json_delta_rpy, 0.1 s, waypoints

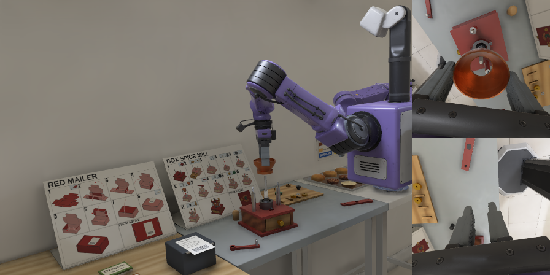R 325 -96 241, 0 0 -100, -100 -8 0, 24. L 431 247 259, 0 0 -100, 81 -59 0, 82. Base. Camera -627 1197 568, 83 -54 -15, -56 -83 -7

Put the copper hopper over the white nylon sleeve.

{"right": {"position": {"x": 0.2, "y": -0.1, "z": -0.1}, "rotation": {"roll": 0.1, "pitch": 0.4, "yaw": 0.0}}, "left": {"position": {"x": -0.8, "y": -0.6, "z": -26.9}, "rotation": {"roll": 0.1, "pitch": -0.3, "yaw": 0.6}, "grip": 0.77}, "base": {"forward": 0.1, "left": 0.0, "turn_left": -0.1}}
